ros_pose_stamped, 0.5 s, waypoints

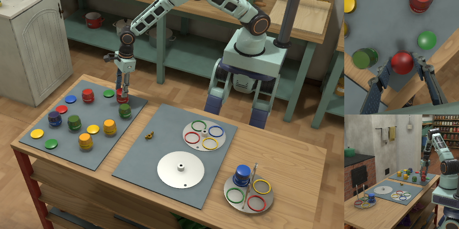R 422 -485 886, 14 -11 -98, -58 -82 0, 53. Base. Camera 1589 257 1999, -68 -28 -68, -41 91 3
pose: {position: {x: 0.4221, y: -0.4849, z: 0.8858}, orientation: {x: 0.950, y: -0.301, z: 0.084, w: 0.029}}
gripper: {position: 0.0530}
base: {forward: 0.0000, left: 0.0000, turn_left: 0.000}

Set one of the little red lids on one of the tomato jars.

pose: {position: {x: 0.4219, y: -0.4845, z: 0.8871}, orientation: {x: 0.950, y: -0.301, z: 0.082, w: 0.026}}
gripper: {position: 0.0678}
base: {forward: 0.0000, left: -0.0001, turn_left: 0.000}
